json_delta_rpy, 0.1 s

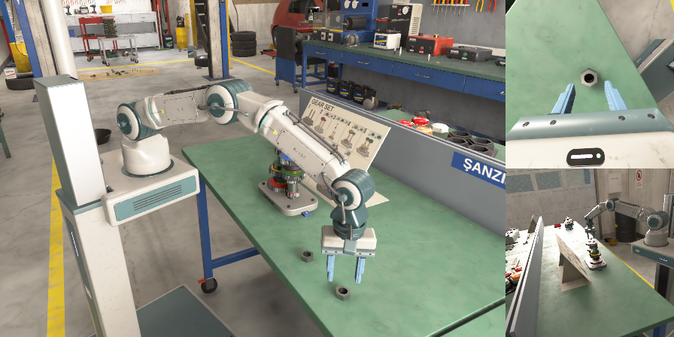R 184 -683 55, 0 0 -100, -66 75 0, 50. Base. Camera -401 -1052 644, 59 68 -43, 75 -66 -2

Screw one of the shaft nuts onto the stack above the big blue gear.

{"arm": {"position": {"x": -0.1, "y": -0.7, "z": -9.9}, "rotation": {"roll": -0.1, "pitch": 0.0, "yaw": -0.5}}}
